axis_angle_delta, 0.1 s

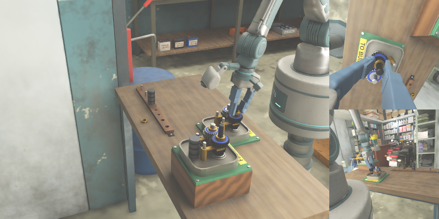R 454 249 914, 16 3 -99, 96 23 16, 24. Base. Camera 846 1301 1567, -11 -85 -51, -99 13 0

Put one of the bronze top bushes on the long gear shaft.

position: 0.0 0.1 -0.9; rotation: 0.69 -0.72 -0.03 0.1; gripper: 1.4
base: 0.0 0.0 0.0
